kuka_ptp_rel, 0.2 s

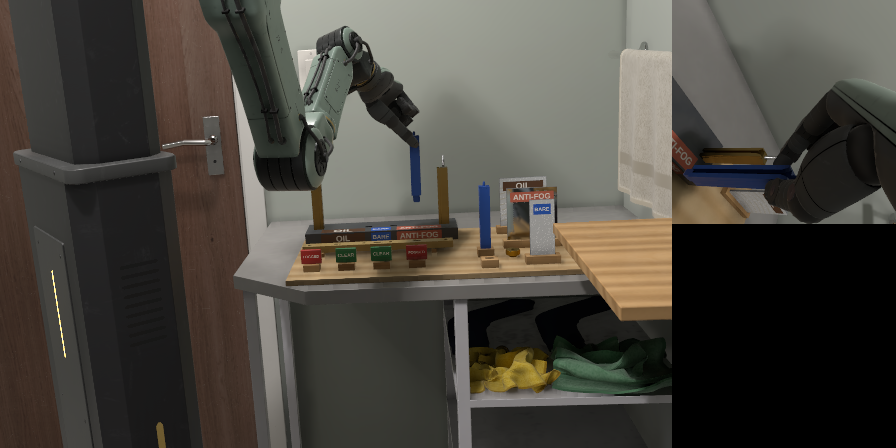R joints -39 21 102 -22 -76 -27, 635 328 238, 48 -37 -80, 64 77 3, 2, tips 19 42 148, 22 71 150, 8 54 76, -14 52 68. Torso joints 721. Base. Camera -390 -937 444, 53 82 -23, 83 -56 -7

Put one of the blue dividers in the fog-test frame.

PTP_REL {A1 -3.44, A2 2.73, A3 -6.84, A4 -2.69, A5 3.13, A6 4.70}
GRIP(0.0)
